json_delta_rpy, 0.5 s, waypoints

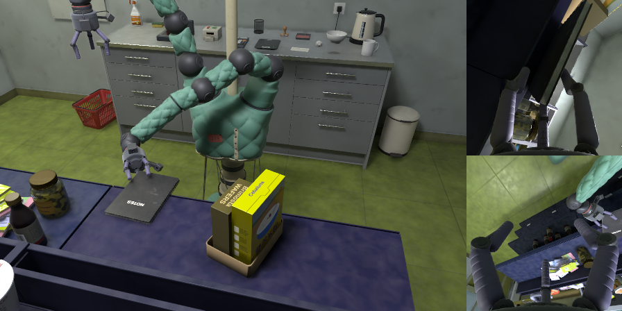R 375 -437 322, 0 0 -100, 0 100 0, 102. L 672 -189 13, 86 52 0, -45 74 50, 57. Camera 1507 288 743, -80 -15 -57, -18 98 -1

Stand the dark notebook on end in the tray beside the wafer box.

{"right": {"position": {"x": -0.2, "y": -0.2, "z": 0.0}, "rotation": {"roll": 0.0, "pitch": -0.1, "yaw": 0.0}}, "left": {"position": {"x": 3.1, "y": 2.2, "z": -0.5}, "rotation": {"roll": 0.0, "pitch": 0.0, "yaw": -0.1}, "grip": 0.16}}
